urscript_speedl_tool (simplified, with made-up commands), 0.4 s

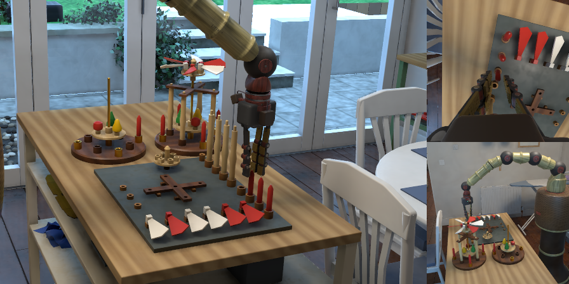R 134 653 1655, 0 100 0, -77 0 -64, 27. Base. Camera 1561, 2 33 94, 100 -5 0

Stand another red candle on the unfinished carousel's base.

speedl(in_tool([-0.001, 0.000, 0.062, 0.01, 0.00, 0.00]), a=5)
rq_move(241)
set_base([0.000, 0.000, 0.000])
